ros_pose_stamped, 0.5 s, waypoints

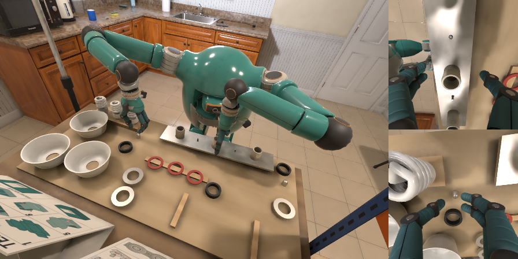R 387 -243 951, 0 0 -100, 1 100 0, 30, tips 0 -24 145, 12 22 146, -12 22 146. L 313 102 951, -2 -1 -100, 100 -2 -2, 102, tips 0 60 145, 12 -59 147, -12 -59 147. Base. Camera 864 139 1462, -73 -20 -65, -35 93 9
right_pose: {position: {x: 0.3870, y: -0.2428, z: 0.9506}, orientation: {x: -0.005, y: -1.000, z: -0.001, w: 0.001}}
right_gripper: {position: 0.0295}
right_thumb: {thumb_x: 0.0000, thumb_y: -0.0242, thumb_z: 0.1454}
right_index: {index_x: 0.0115, index_y: 0.0224, index_z: 0.1464}
right_middle: {middle_x: -0.0115, middle_y: 0.0224, middle_z: 0.1464}
left_pose: {position: {x: 0.3129, y: 0.1015, z: 0.9512}, orientation: {x: -0.714, y: -0.700, z: 0.010, w: 0.005}}
left_gripper: {position: 0.1023}
left_thumb: {thumb_x: 0.0000, thumb_y: 0.0604, thumb_z: 0.1454}
left_index: {index_x: 0.0115, index_y: -0.0590, index_z: 0.1466}
left_middle: {middle_x: -0.0115, middle_y: -0.0590, middle_z: 0.1467}
base: {forward: 0.0000, left: 0.0000, turn_left: 0.000}

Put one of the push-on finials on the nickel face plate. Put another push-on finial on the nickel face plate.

right_pose: {position: {x: 0.3869, y: -0.2424, z: 0.9508}, orientation: {x: -0.005, y: -1.000, z: 0.000, w: 0.001}}
right_gripper: {position: 0.0300}
right_thumb: {thumb_x: 0.0000, thumb_y: -0.0245, thumb_z: 0.1455}
right_index: {index_x: 0.0115, index_y: 0.0227, index_z: 0.1465}
right_middle: {middle_x: -0.0115, middle_y: 0.0227, middle_z: 0.1465}
left_pose: {position: {x: 0.3308, y: 0.1811, z: 0.9810}, orientation: {x: -0.831, y: -0.556, z: 0.011, w: 0.006}}
left_gripper: {position: 0.0780}
left_thumb: {thumb_x: 0.0000, thumb_y: 0.0483, thumb_z: 0.1453}
left_index: {index_x: 0.0115, index_y: -0.0471, index_z: 0.1466}
left_middle: {middle_x: -0.0115, middle_y: -0.0470, middle_z: 0.1467}
base: {forward: 0.0000, left: 0.0001, turn_left: 0.000}
